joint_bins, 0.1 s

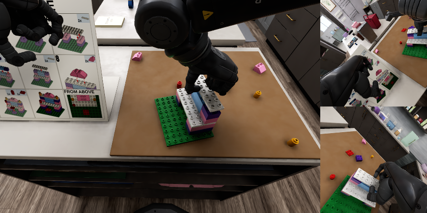R joints 145 11 -117 106 -66 101 -27, 429 -95 108, 0 -2 -100, 25 -97 2, 15, tips 17 25 107, 18 67 108, 6 45 63, -10 43 56, -22 42 51. L joints 131 64 -75 121 100 -90 42, 409 223 221, 0 0 -100, -94 34 0, 21, tips 16 -22 107, 17 -72 108, 7 -44 74, -10 -41 66, -21 -39 59. Torso joints 167. Base. Head 2 42. Camera 168 5 387, 60 2 -80, 3 -100 0

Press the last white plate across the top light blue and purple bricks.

128 128 128 128 128 128 128 1 128 128 128 128 128 128 128 128 128 128 128 128 128 128 128 128 128 128 128 128 128 128 57 128 128 128 128 128 128 128 128 128 128 128 128 128 128 128 128 128 128 128 128 128
